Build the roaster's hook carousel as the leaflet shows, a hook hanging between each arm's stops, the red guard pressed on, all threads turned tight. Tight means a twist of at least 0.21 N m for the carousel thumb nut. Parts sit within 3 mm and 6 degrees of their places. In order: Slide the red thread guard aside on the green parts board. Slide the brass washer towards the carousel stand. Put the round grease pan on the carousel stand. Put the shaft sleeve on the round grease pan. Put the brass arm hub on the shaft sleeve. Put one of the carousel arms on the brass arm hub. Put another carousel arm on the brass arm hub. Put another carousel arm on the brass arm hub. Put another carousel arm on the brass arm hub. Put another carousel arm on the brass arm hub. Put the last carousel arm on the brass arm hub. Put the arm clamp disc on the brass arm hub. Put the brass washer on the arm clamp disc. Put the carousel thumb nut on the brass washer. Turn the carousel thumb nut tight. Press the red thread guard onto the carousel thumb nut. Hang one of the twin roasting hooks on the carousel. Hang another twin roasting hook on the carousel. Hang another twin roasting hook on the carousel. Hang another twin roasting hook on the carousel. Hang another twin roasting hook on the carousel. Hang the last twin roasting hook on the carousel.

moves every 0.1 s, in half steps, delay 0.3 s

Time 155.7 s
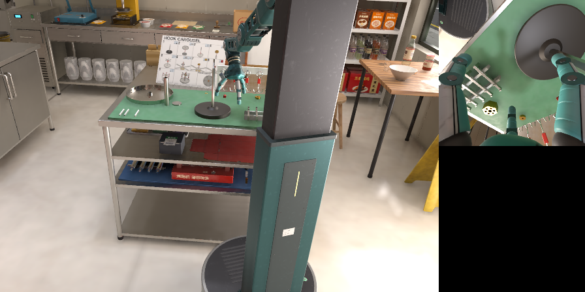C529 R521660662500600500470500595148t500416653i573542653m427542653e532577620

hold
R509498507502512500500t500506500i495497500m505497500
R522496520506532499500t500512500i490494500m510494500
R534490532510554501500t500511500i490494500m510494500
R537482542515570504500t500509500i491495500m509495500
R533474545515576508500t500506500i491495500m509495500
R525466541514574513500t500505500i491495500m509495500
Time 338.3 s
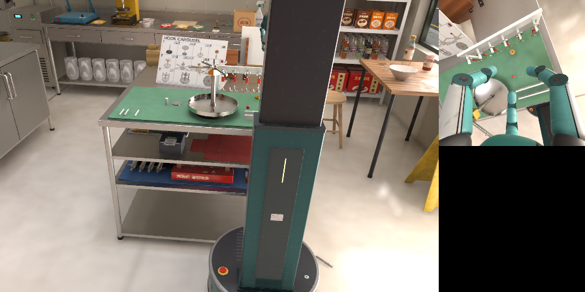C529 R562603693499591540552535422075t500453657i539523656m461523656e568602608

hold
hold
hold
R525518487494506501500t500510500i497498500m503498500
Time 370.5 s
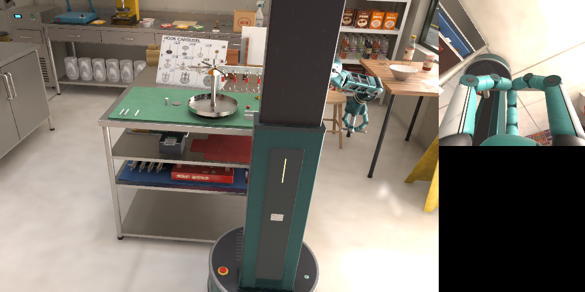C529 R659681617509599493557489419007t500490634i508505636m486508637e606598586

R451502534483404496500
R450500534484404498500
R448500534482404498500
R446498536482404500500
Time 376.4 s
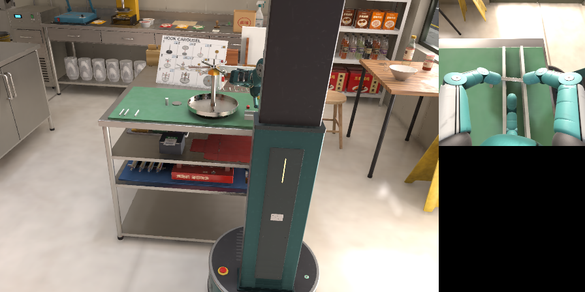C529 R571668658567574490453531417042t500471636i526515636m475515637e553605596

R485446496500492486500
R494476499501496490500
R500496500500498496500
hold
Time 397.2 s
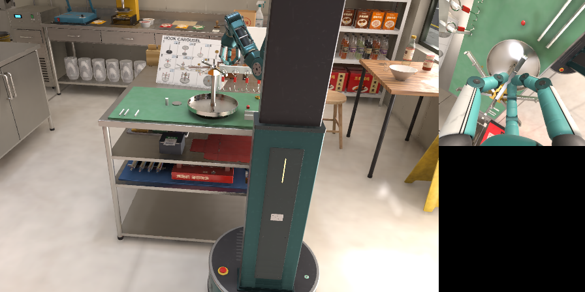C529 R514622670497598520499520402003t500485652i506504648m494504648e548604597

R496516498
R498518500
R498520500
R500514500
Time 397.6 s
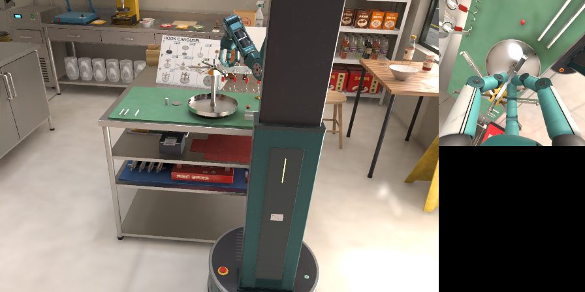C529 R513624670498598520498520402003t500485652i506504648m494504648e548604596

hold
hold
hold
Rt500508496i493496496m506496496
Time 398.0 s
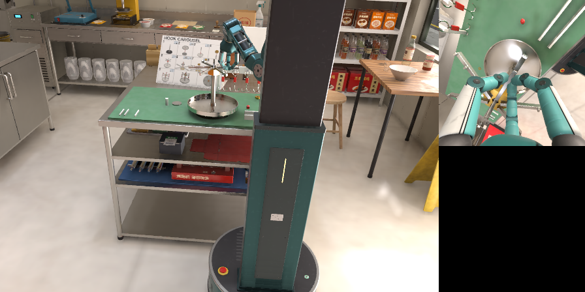C529 R513628670498598520498520402003t500485652i506504648m494504648e549605595

Rt500501500i499500500m501500500
Rt500499500i501500500m499500500
Rt500499500i501501500m499501500
Rt500499499i502501499m498501499
Rt500498499i502501500m498501500
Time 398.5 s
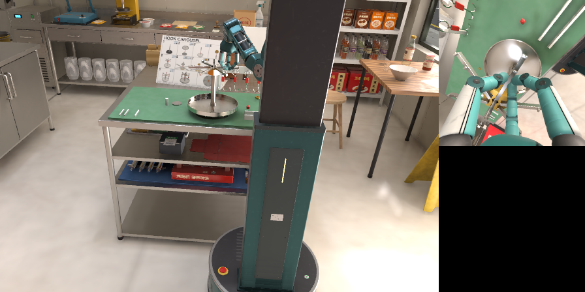C529 R513628670498598520498520402005t500484652i507504649m493504648e549605595

Rt500496500i507504502m492504502
R500500500t500496500i508505503m491505503
Rt500498500i508505503m492505503
hold
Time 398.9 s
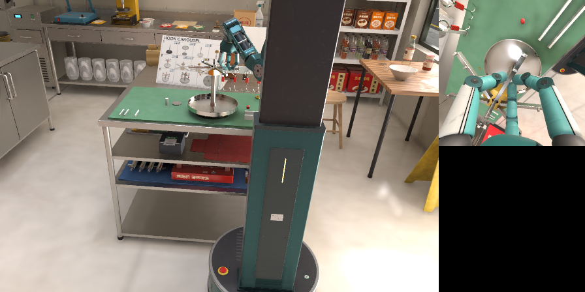C529 R513628670498598520498520402009t500481652i508505648m492505648e549605595

R502486502500502502500i503502501
R505462506499504506500m498501501
R521456526498512516500t500499501i502501501m498501501
R551472559497526527500
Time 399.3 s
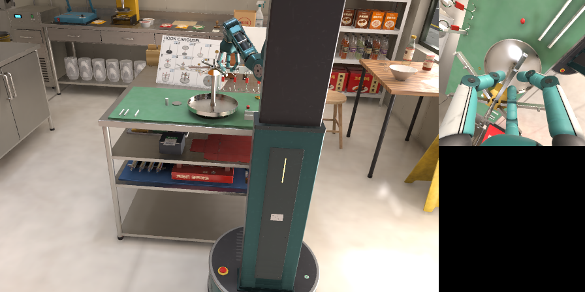C529 R513628670498598520498520402025t500478652i517510652m482510651e549605595

R576504580496536533500t500495500i505503500m495503500
R584538585492538535500
R589560578490542539500
R591572570491544543500t500495500i505503500m495503500
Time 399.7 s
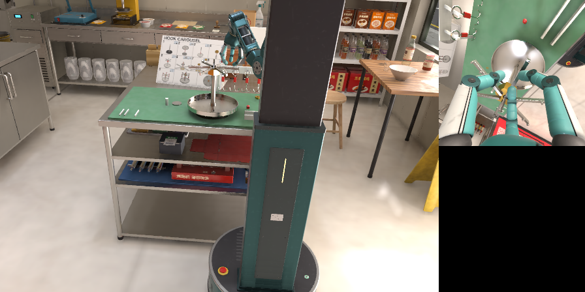C529 R518621677489597519486518403029t500477653i519511653m481511652e550603600

R592576564493548545500t500495500i505503500
R593578560495552549500t500496500m496502500
R595576556498554555500t500498500
R594574550500556556500
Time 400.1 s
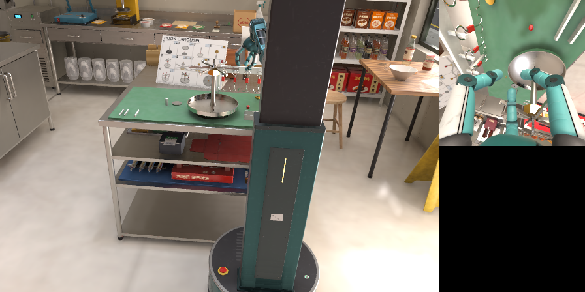C529 R537632694466592519454502411040t500472652i524514652m476514652e559602606

R583562539502552550500
R563546527504542538500
R538530514502528522500
R515514504501514508500
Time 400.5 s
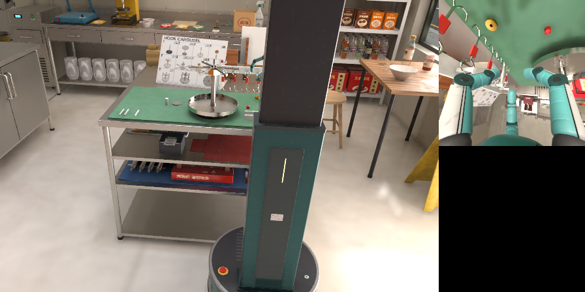C529 R556648706443574535428474436048t500468652i528516652m472516652e569601609

hold
hold
R498500500500500500500
R500500500
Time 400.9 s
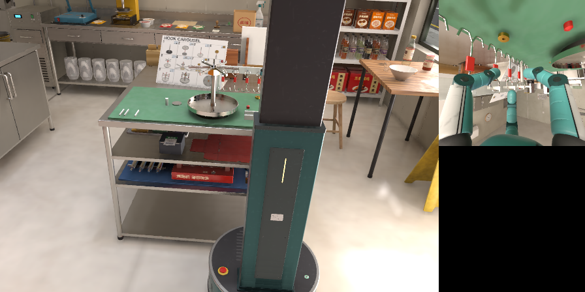C529 R566654711438562549422460452048t500467652i528516652m472516652e573600610

hold
R500504500
R500516500e500516500
R500530500e500534498
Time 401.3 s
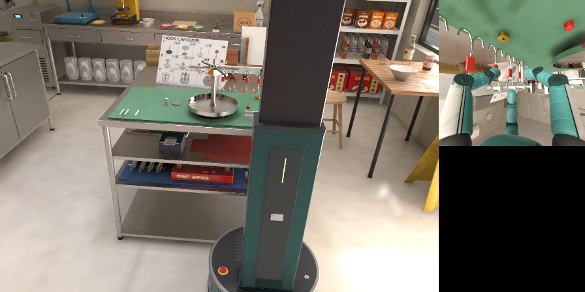C529 R566654711439562549422461452048t500467652i528516652m472516652e573600610

R500544500e500544500
R500552500e500542502
R500550500e500540502
R500544500e500540500
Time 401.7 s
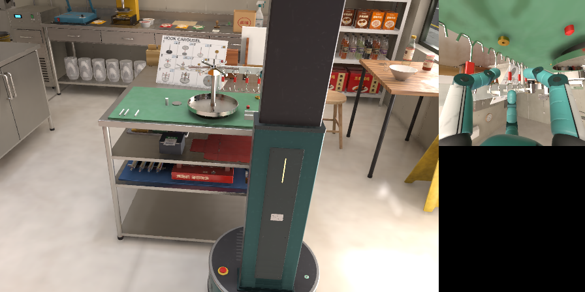C529 R566657711439562549422461452048t500467652i528516652m472516652e573604610

R500540500e500542500
R500540500e500542500
R500536500e500542498
R500526500e500542496
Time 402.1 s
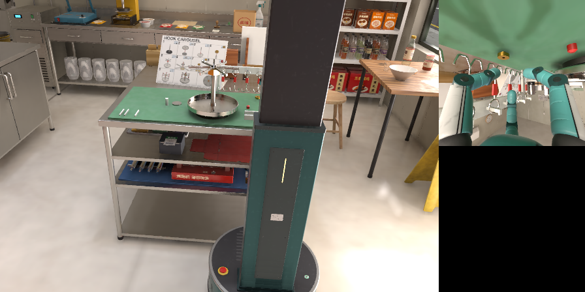C529 R566669711439562549422461452048t500467652i528516652m472516652e573613611

R500512500
hold
hold
hold
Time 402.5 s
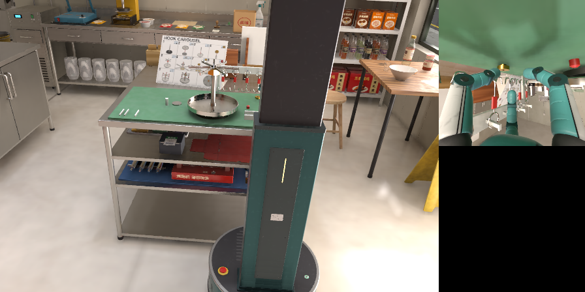C529 R566676711439562549422461452048t500467652i528516652m472516652e573622610

hold
R500506514
R499512530
R500512536
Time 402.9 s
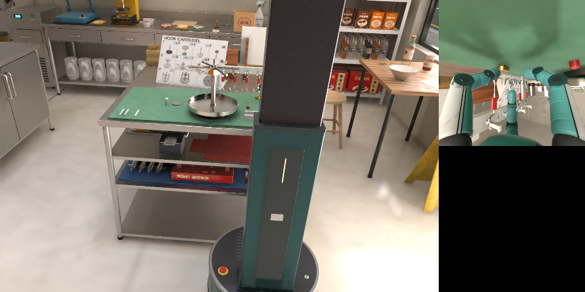C529 R566676711439562549422461452048t500467652i528516652m472516652e573623610

R500512532
R500506518
hold
hold
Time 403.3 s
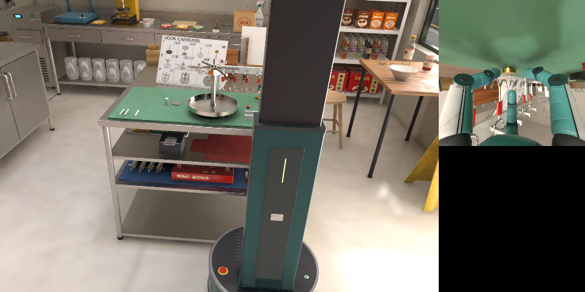C529 R566678717438562549422460452048t500467652i528516652m472516652e574619616

hold
R500502500
R493506507500498500500
R479510514
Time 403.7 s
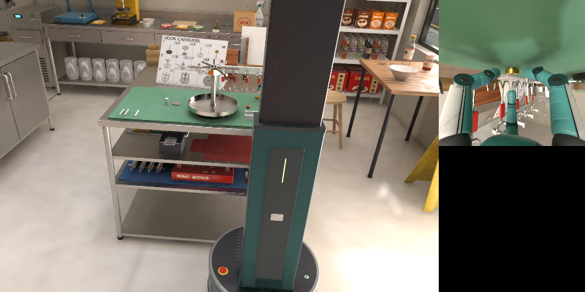C529 R566679718439562549422461452048t500467652i528516652m472516652e574617619

R472508521500498500500
R468506522
R470504523
R472504521
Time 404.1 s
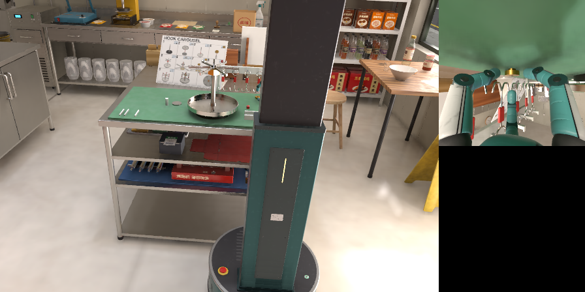C529 R563680720438562548422460451048t500467652i528516652m472516652e574616621

R478504519t500506500i496497500m504497500
R481508512t500511500i491495500m509495500
R487508508t500502499i496498499m504498499
Rt500507497i489494496m511494496
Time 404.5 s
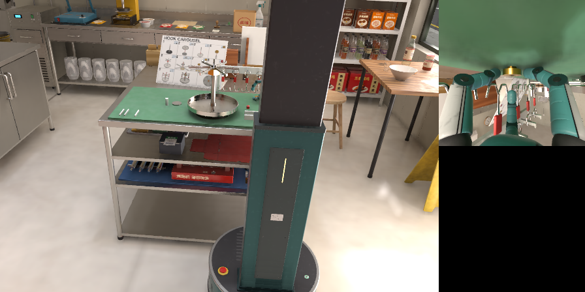C529 R557681725438562548423461451048t500468652i528516652m472516652e572611628

R505504493t500513495i482490492m518490492
R520502480t500516495i481489491m519489491
R531500470t500511496i486492493m514492493
R532498464t500503500i497498500m503498500
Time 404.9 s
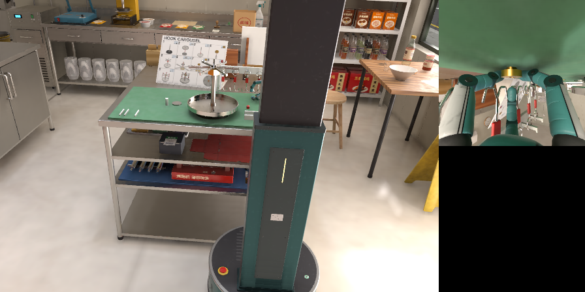C529 R555682726438562548422461451026t500478650i518510650m482510650e571608632

R536498460t500495504i505503505m494503505
R543500455t500493504i507504505m493504505
R548500448t500494503m493504504
R554502442m496502502
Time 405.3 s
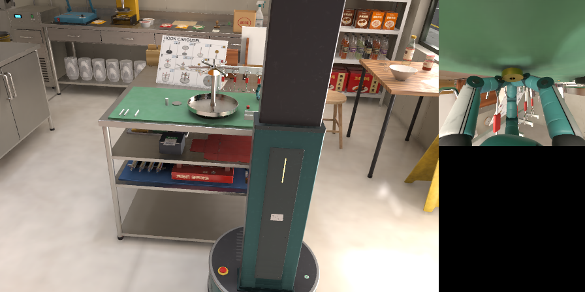C529 R561682720438562548422461451001t500489647i507504646m493504646e573615624

R554502442
R550500444t500499500i502501500
R534500462t500498500i503502500m498501500
R511498487t500493501i507504501m493504501
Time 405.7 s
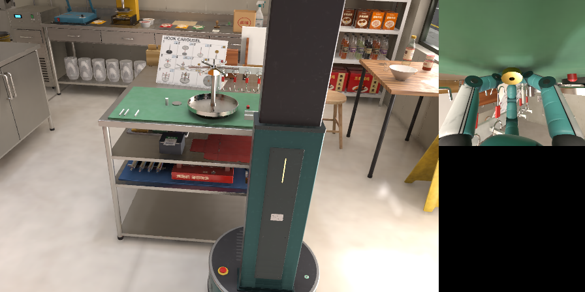C529 R572682708438562548422461451015t500483651i513508650m486508651e576622612

R496498504t500487502i512507502m488507502
Rt500487501i512507502m488507502
Rm492505501
Rt500491501
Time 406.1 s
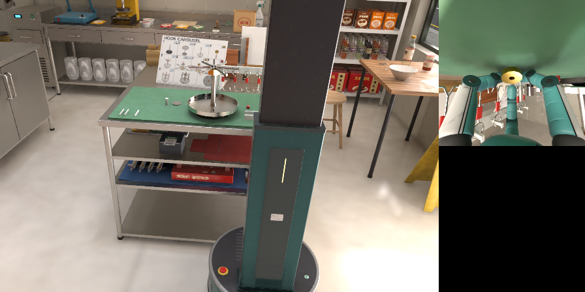C529 R577682701438562548422461451026t500478652i518510651m482510651e577625605

Rt500492501i504503500
R500492500t500492501i504502500
R502472498498502502500t500492502i504502501
R511460495496514515500t500497501i501501500
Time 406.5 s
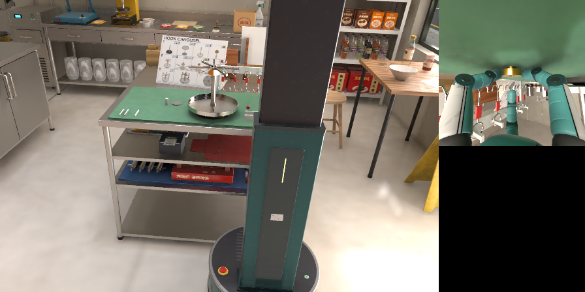C529 R577682702438562548423461450044t500471651i526515652m472516653e577624605

R527464487490532535500t500502500i499500500
R546472477484548552500t500504500
R567472466479560559500
R580472461475566561500t500502500
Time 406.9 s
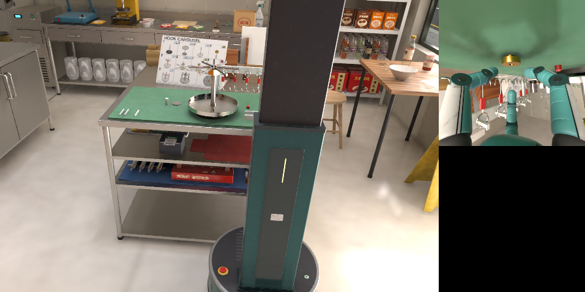C529 R579675701437558552422453458052t500463653i529517652m472516653e577625603

R586472456475568561500
R591470453477570561500t500499500m499500500
R593468451479572559500t500499500
R595466449480574557500i501501500m499501500
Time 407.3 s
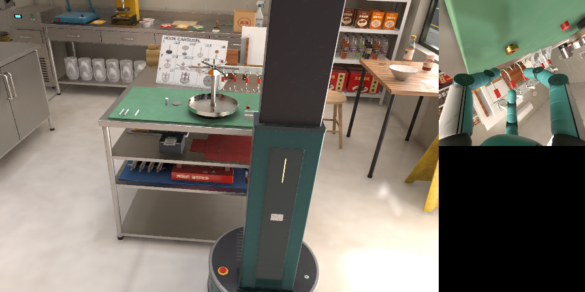C529 R594669694444541572442419501049t500467653i529517652m472516653e580627598

R599464447480574557500
R598464445482574556500t500499500m499501500
R598462443484574552500
R598460441487572548500i501501500
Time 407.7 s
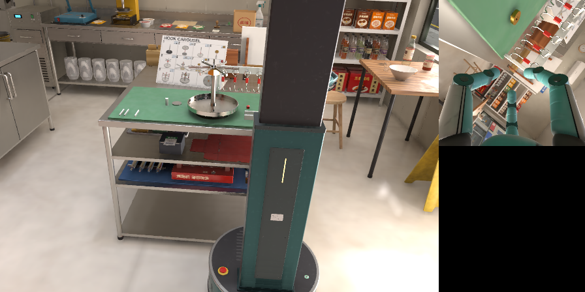C529 R615661683474535590493406534051t500466653i529517652m471517653e582628591

R598460439489572544500
R595458435491570541500t500499500m499501500
R593456433492570539500
R591456433494570537500t500498500i501501500
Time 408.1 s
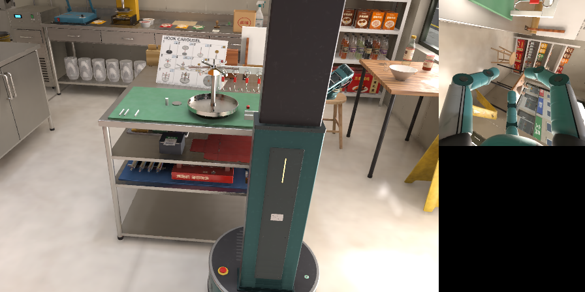C529 R638653670510542590547418533053t500465653i530517652m470517653e586628588

R589456432496572537500
R586456428498572534500m499501500
R586452424502572532500
R582450422506574532500
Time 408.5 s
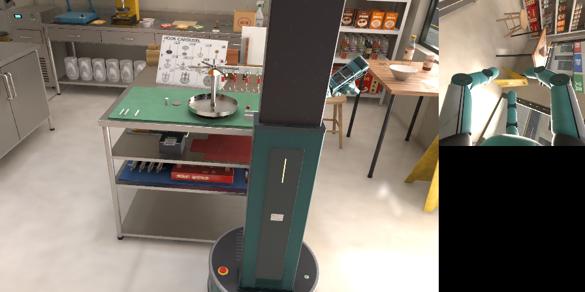C529 R659644655541554574579438502055t500464653i531518652m469518653e592626587

R580450421506574532500
R577448419508574533500
R573446417510574533500
R569446416514574531500
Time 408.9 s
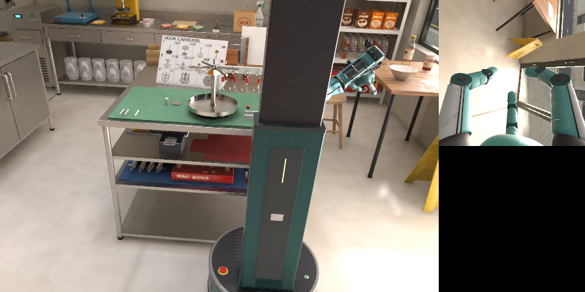C529 R675635640558564551582457462057t500463653i532518653m468518653e602622585

R568444412518576530500
R564442410522580532500
R562440410525582529500
R561442413529580527500
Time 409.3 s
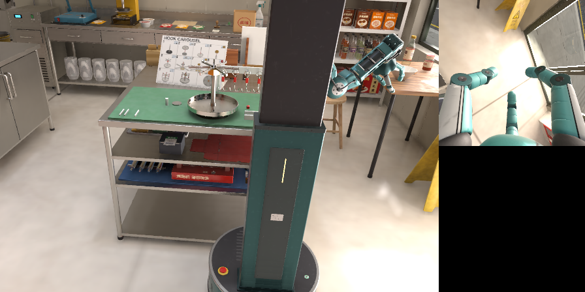C529 R693622618560578519551482416057t500463653i532518653m468518653e614615583

R557442415533576524500
R544450429530564519500
R530464448523546511500
R519478470515528506500
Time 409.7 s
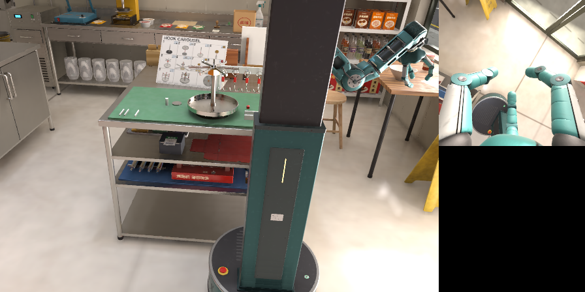C529 R707610598547588504494508400057t500463653i532518653m468518653e627605577

R507490487
R500498500500502500500
hold
hold
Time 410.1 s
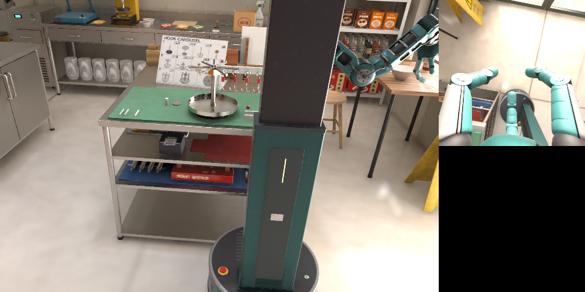C529 R713603588540591505464521409057t500463653i532518653m468518653e633598571

B499500501
B498500506
B496500514
B493500523
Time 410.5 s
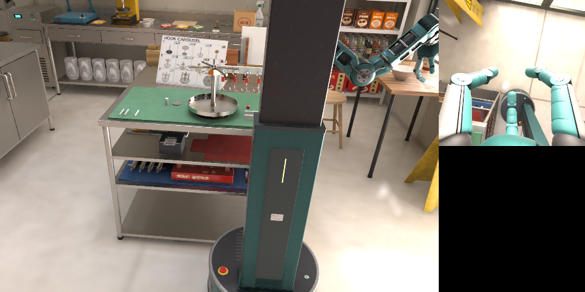C529 R713603588540591505464521409057t500463653i532518653m468518653e633597571

B491500531
B489500538
R498500500 B487499544
B484499551
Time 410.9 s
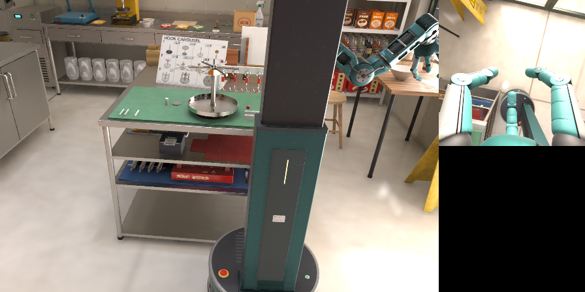C529 R711603593540591507468521407057t500463653i532518653m468518653e633598572

B483499556
R500500500 B481499561
B480499566
B478499571
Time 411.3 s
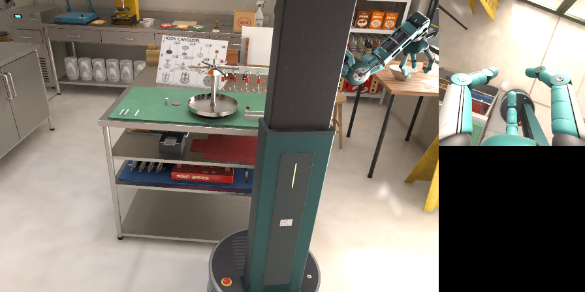C529 R704603608539591512482521404057t500463653i532518653m468518653e629598575

B477498575
B476498579
B476498580
B475498581
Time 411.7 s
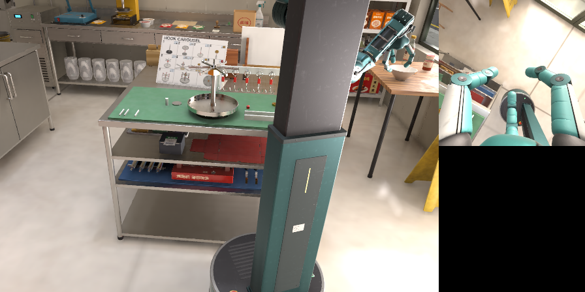C529 R692603624536591519499521402057t500463653i532518653m468518653e624598579

B475498582
R500500500 B475498583
B475498583
B475498581
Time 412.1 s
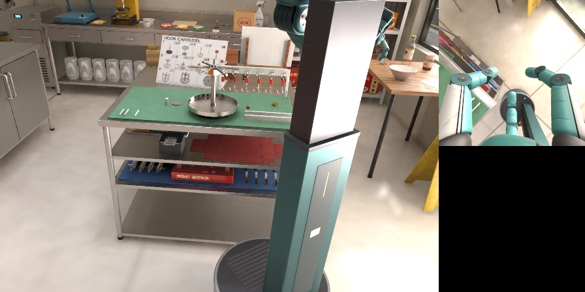C529 R669603644530591528525521406057t500463653i532518653m468518653e617598582

B475498580
R500500500 B476498577
B477498573
B479498569
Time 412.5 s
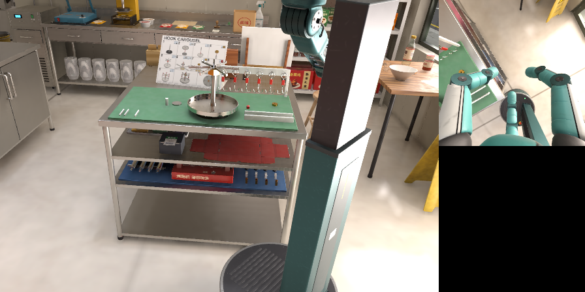C529 R644603656522591534548521415057t500463653i532518653m468518653e608598584

B480498565
B481498560
R500500500 B483499554
B485499548
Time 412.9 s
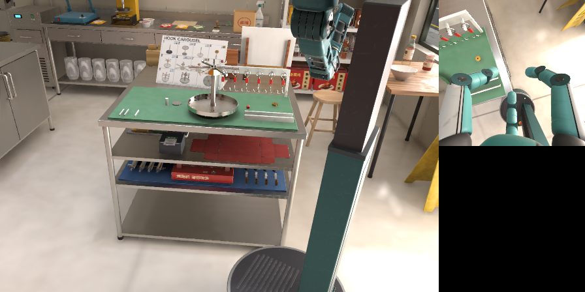C529 R622603661515591538564521426057t500463653i532518653m468518653e601598583

R502500500 B487499543
B489499536
B492499529
B494499522
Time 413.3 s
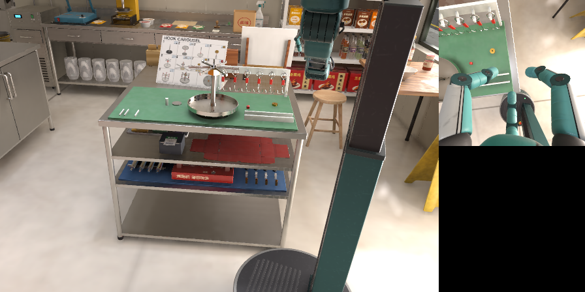C529 R604603662508591540576521438057t500463653i532518653m468518653e596598581

R500500500 B496499514
R502500500 B498499506
B503499502
B511499501
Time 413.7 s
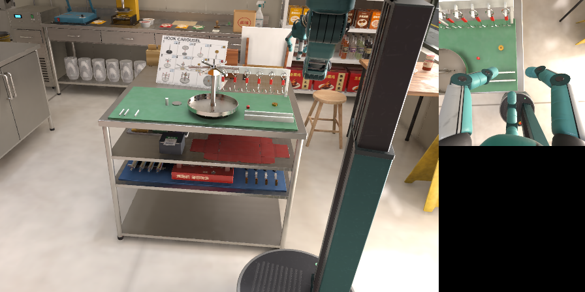C529 R593603661504591541581521446057t500463653i532518653m468518653e593598580

B520499502
B528499504
B536500506
B544500507
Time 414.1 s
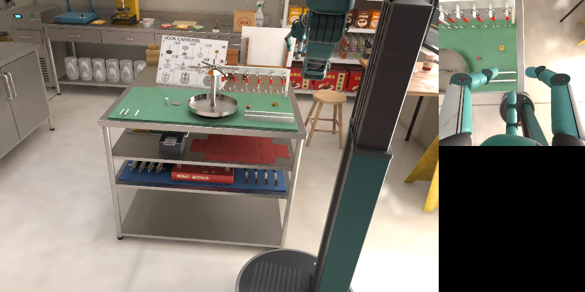C529 R593603661504591541581521446057t500463653i532518653m468518653e592598580

B551500505
B557500505
B562501505
B565501505
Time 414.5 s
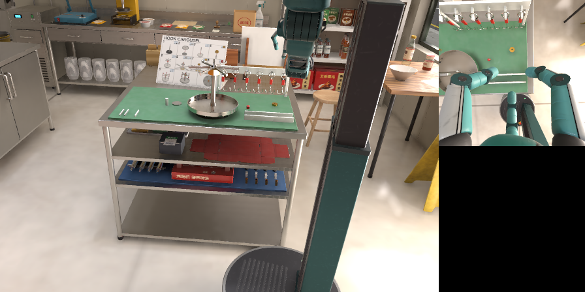C529 R575603666504591541581521446057t500463653i532518653m468518653e577598584

B568501503
B569501502
B570501502
B569501501
